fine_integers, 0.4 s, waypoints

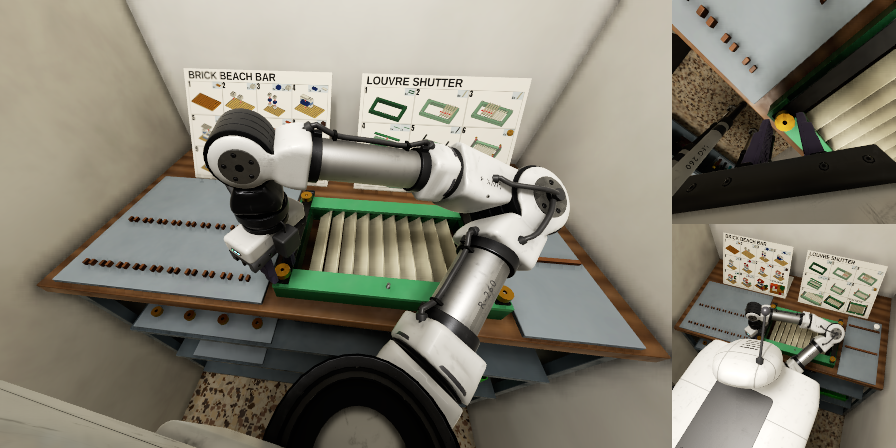R 447 164 898, 1 1 -100, 94 -35 1, 34. Base. Camera 248 18 1240, 68 16 -72, 22 -97 0
44686,16360,89831,25815,17903,145,3425,0,0,0

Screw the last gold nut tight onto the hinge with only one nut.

44703,16350,89832,22640,21799,112,1525,2,-5,2
